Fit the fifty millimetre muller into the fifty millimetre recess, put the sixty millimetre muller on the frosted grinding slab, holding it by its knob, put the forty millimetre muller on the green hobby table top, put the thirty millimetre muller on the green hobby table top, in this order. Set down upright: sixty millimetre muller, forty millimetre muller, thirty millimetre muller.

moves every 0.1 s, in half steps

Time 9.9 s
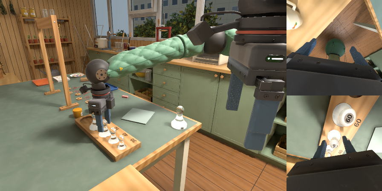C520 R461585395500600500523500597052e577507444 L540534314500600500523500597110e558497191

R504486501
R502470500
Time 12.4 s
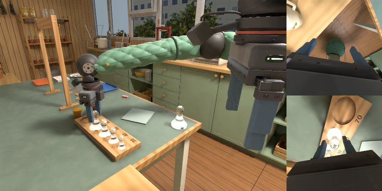C520 R448583407500600500523500597052e572510435 L540534314500600500523500597110e558497191

hold
hold
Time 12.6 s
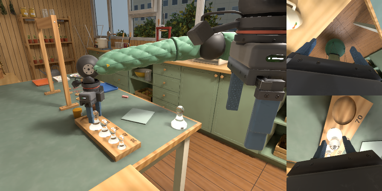C520 R448583407500600500523500597052e572511435 L540534314500600500523500597110e558497191

R504496502500500502460
R504496502500500500460
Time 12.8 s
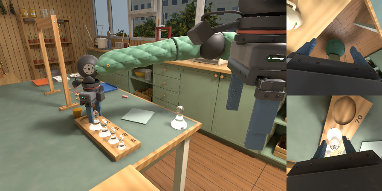C520 R448583407500600500523500597047e572511435 L540534314500600500523500597110e558497191

R504496502500500500460
R504496501500500500464
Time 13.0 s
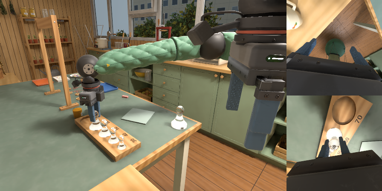C520 R448583407500600500523500597031e572511435 L540534314500600500523500597110e558497191

R504494501
R504480501
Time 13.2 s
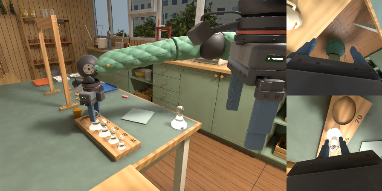C520 R448583407500600500523500597031e572511435 L540534314500600500523500597110e558497191

R504464501
R504460502
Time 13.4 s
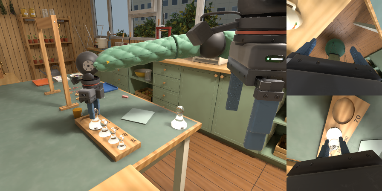C520 R448579407500600500523500597031e573509436 L540534314500600500523500597110e558497191

R504468502
hold
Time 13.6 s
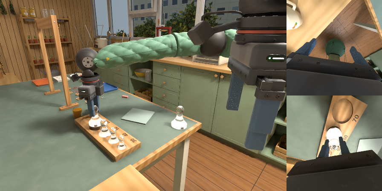C520 R448577407500600500523500597031e573508436 L540534314500600500523500597110e558497191

R502492500
R504496501
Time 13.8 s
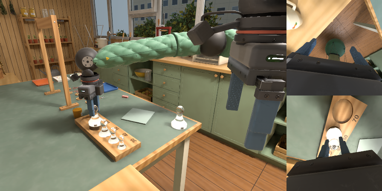C520 R448577407500600500523500597031e573508435 L540534314500600500523500597110e558497191

hold
R507494505
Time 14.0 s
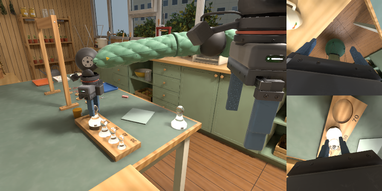C520 R449577407500600500523500597031e573507436 L540534314500600500523500597110e558497191

R518494514
R537494529
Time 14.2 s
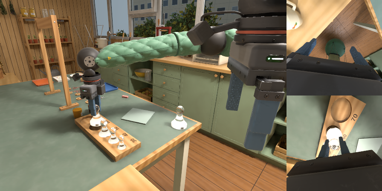C520 R451577409500600501523499597031e574507438 L540534314500600500523500597110e558497191

R560494548e532496565
R581496563e544490584
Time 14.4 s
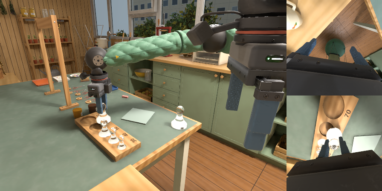C520 R457577414500600501523499597031e578505447 L540534314500600500523500597110e558497191

R590498572e555492592
R595498575e559496592
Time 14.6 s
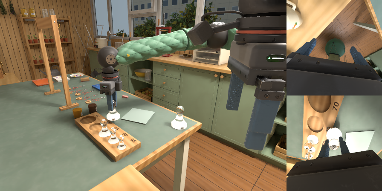C520 R467577422499600500523500597031e586502458 L540534314500600500523500597110e558497191

R594500572e562498584
R594504572
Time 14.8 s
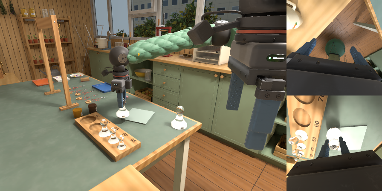C520 R477578429499600500523500597031e594500469 L540534314500600500523500597110e559497191

R588510570
R581516563
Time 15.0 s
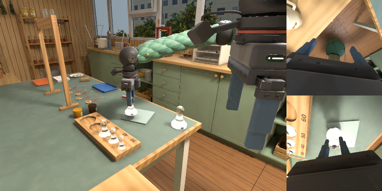C520 R486579436500600500523500597031e602500477 L540534314500600500523500597110e558497191

R560522548
R535522527500500500504
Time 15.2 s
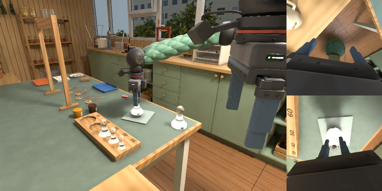C520 R491582440500600500523500597031e608501484 L540534315500600500523500597110e558497191

R515520510
R506512503 L501498496
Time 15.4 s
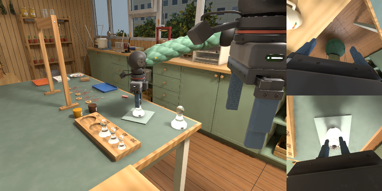C520 R492584441500600500523500597031e609502485 L540534315500600500523500597110e558497191

R502504498
R502500498500500500515
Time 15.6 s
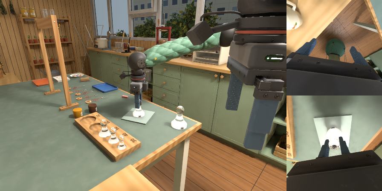C520 R492585441500600500523500597041e609502485 L540534314500600500523500597110e558497191

L504496501
hold
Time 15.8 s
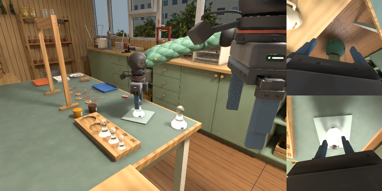C520 R492585441500600500523500597046e609503485 L540534314500600500523500597110e558497191

R502496500
hold
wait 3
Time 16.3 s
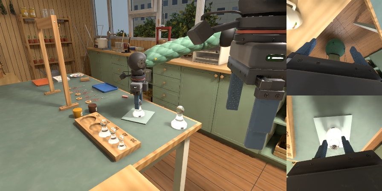C520 R492585441500600500523500597046e609503485 L540534314500600500523500597110e558497191

R500498498 L502498500
hold
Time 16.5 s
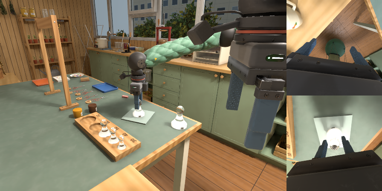C520 R492585441500600500523500597046e609503485 L540534314500600500523500597110e558497191

hold
hold
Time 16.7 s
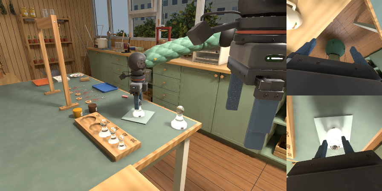C520 R492585441500600500523500597046e609503485 L540534314500600500523500597110e558497191

R504478501
R504458501e489488489
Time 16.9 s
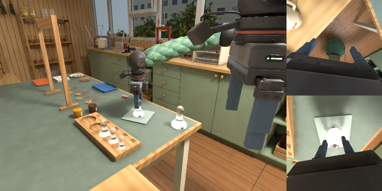C520 R492583441500600500523500597046e609502485 L540534315500600500523500597110e558497191

R502432500e493476489
R501418496e492474487
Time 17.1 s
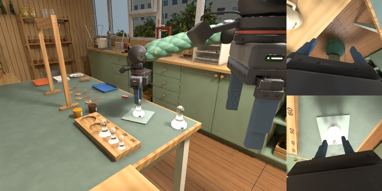C520 R492575441500600500523500597046e610499485 L540534315500600500523500597110e558497191

R496426481e482480480
R490448465e468486468
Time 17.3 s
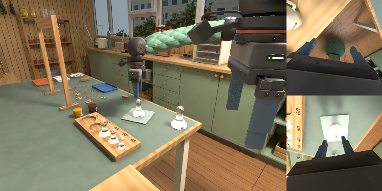C520 R492568438500600500523500597046e610495484 L540534314500600500523500597110e558497191

R480472437
R471486412
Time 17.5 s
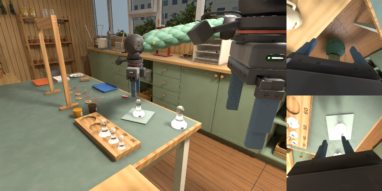C520 R489566431500600500523500597046e607494481 L540534315500600500523500597110e558497191

R467498397
R467502397e431506425
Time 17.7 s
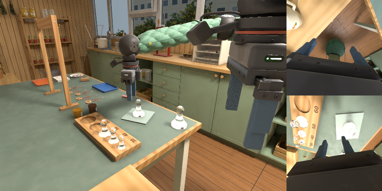C520 R485567420500600500523500597046e601494475 L540534315500600500523500597110e558497191

R467506397 L504496499
R467506397
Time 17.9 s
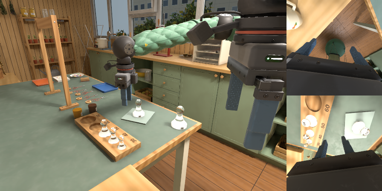C520 R481568410500600500523500597046e595493468 L540534314500600500523500597110e558497191

R469512397
R470518403
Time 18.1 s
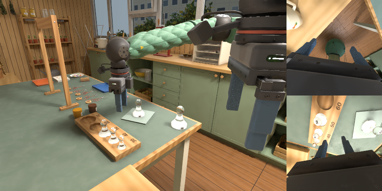C520 R477569399500600500523500597046e589494461 L540534314500600500523500597110e558497191

R471524408
R474524420e449530423
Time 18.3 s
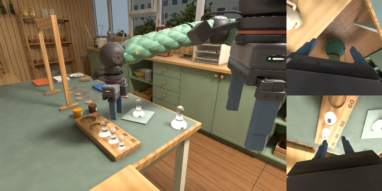C520 R473572390500600500523500597046e584496454 L540534314500600500523500597110e558497191

R481522443e463522439
R492522467
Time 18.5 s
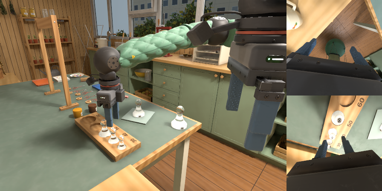C520 R471575384500600500523499597046e581497449 L540534314500600500523500597110e558497191

R498516488
R502512498
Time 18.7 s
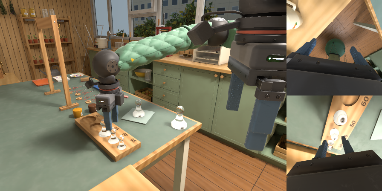C520 R471577383500600500523500597046e579498447 L540534314500600500523500597110e558497191

hold
hold
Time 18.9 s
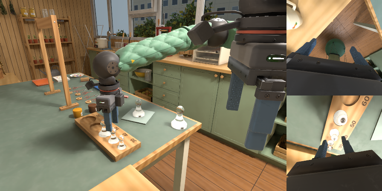C520 R471577383500600500523500597046e579499447 L540534314500600500523500597110e558497191

hold
R502496500
hold
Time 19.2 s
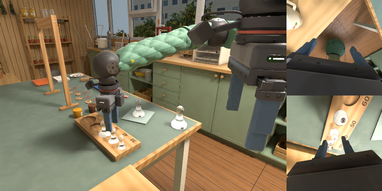C520 R471577383500600500523500597046e579499447 L540534314500600500523500597110e558497191

R502498502
R503498504
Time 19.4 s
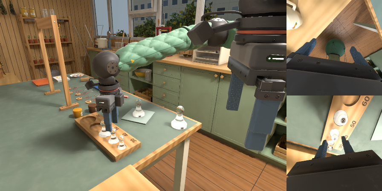C520 R471577383500600500523500597046e579499447 L540534314500600500523500597110e558497191

hold
hold
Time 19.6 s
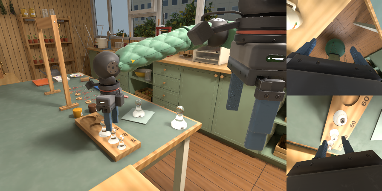C520 R471577383500600500523500597046e579499447 L540534314500600500523500597110e558497191

hold
R502512502
R503528504
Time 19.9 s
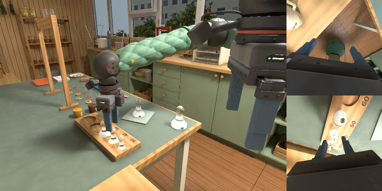C520 R471578383500600500523500597046e579499447 L540534314500600500523500597110e558497191

R503536504
R502532502
